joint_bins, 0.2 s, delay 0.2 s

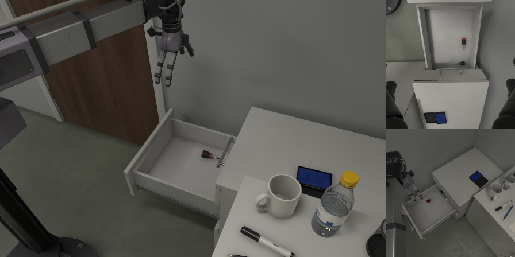R joints -64 107 139 0 -90 -27, 368 653 864, 0 0 -100, -1 100 0, 126, tips 18 -94 133, 18 92 135, -18 92 135, -18 -92 135. Torso joints 780. Camera 811 -127 1485, -31 63 -71, 91 41 -4

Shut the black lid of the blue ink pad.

141 135 134 129 130 114 255 128 127 128 128 128 127 128 128 127 128 128 127 128
